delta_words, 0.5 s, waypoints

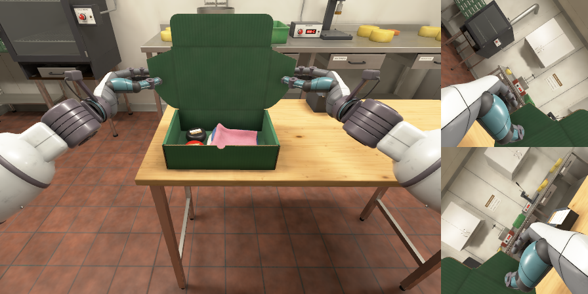R 211 218 623, -82 -1 58, 58 0 82, 48, tips 21 24 153, 30 92 155, 6 92 155. L -205 221 624, 82 0 57, 57 0 -82, 47, tips 21 -24 153, 30 -92 155, 6 -92 154. Base. Head 0 37. Camera 412, 0 61 80, 100 0 0

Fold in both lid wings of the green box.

R left 10 close 5t500505500i500496500m500496500 L right 10 up 1 near 1 tipaway 0 close 4t500496500i500503500m500503500 B500500500
